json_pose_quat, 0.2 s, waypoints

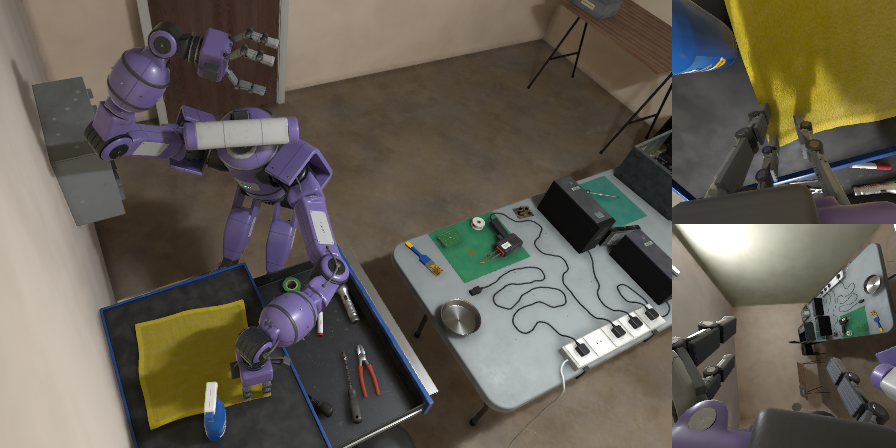R 241 142 805, -23 95 -22, -18 -26 -95, 128. L 717 294 132, 0 0 -100, -81 -58 0, 30. Camera 1260 531 1555, -64 -11 -76, -29 95 11
{"right": {"position": [0.241, 0.142, 0.805], "rotation": [0.609, -0.780, -0.001, 0.146], "gripper": 0.128}, "left": {"position": [0.717, 0.294, 0.132], "rotation": [0.001, -0.889, 0.458, 0.000], "gripper": 0.030}}

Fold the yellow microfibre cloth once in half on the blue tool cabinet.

{"right": {"position": [0.242, 0.142, 0.805], "rotation": [0.608, -0.781, 0.002, 0.145]}, "left": {"position": [0.714, 0.292, 0.127], "rotation": [-0.001, -0.889, 0.458, 0.002], "gripper": 0.020}}
